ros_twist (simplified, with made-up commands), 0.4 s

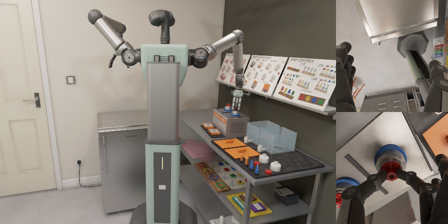R 372 -583 243, -3 4 -100, -95 30 4, 12, tips 0 -17 144, 23 77 145, 0 13 146, -23 79 145. L 392 399 564, 0 0 -100, 0 -100 0, 126, tips 0 76 145, 23 -74 147, 0 -74 147, -23 -74 147. Base. Camera -1553 -96 728, 96 4 -27, 5 -100 1

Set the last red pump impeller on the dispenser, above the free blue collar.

right_twist: {linear: {x: -0.003, y: 0.000, z: -0.025}, angular: {x: 0.00, y: 0.00, z: 0.00}}
right_gripper: {position: 0.000}
right_thumb: {thumb_x: 0.000, thumb_y: 0.000, thumb_z: 0.000}
right_index: {index_x: 0.000, index_y: 0.000, index_z: 0.000}
right_middle: {middle_x: 0.000, middle_y: 0.000, middle_z: 0.000}
right_ring: {ring_x: 0.000, ring_y: 0.000, ring_z: 0.000}
left_twist: {linear: {x: 0.000, y: 0.000, z: 0.000}, angular: {x: 0.00, y: 0.00, z: 0.00}}
left_gripper: {position: 0.126}
left_thumb: {thumb_x: 0.000, thumb_y: 0.000, thumb_z: 0.000}
left_index: {index_x: 0.000, index_y: 0.000, index_z: 0.000}
left_middle: {middle_x: 0.000, middle_y: 0.000, middle_z: 0.000}
left_ring: {ring_x: 0.000, ring_y: 0.000, ring_z: 0.000}
cmd_vel: {linear: {x: 0.000, y: 0.000}, angular: {z: 0.000}}
